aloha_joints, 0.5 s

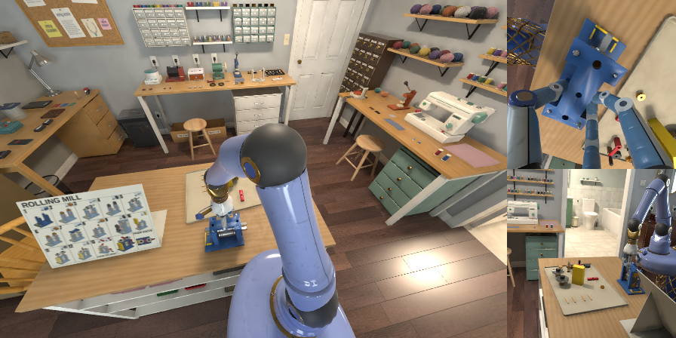R joints -27 22 3 121 0 38 30, 383 196 129, -3 1 -100, 100 1 -3, 23, tips 0 -46 146, 5 4 146, -5 4 146. Torso joints 578. Base. Camera 20 137 784, 69 -12 -72, -17 -98 0
[-0.480, 0.382, 0.059, 2.118, -0.002, 0.663, 0.530, 0.16, 0.000, -0.046, 0.146, 0.005, 0.004, 0.146, -0.005, 0.004, 0.146, 0.578, 0.000, 0.000, 0.000]

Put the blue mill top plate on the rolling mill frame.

[-0.480, 0.390, 0.060, 2.119, -0.001, 0.656, 0.531, 0.29, 0.000, -0.065, 0.145, 0.012, 0.007, 0.147, -0.012, 0.007, 0.147, 0.579, 0.000, 0.000, 0.000]
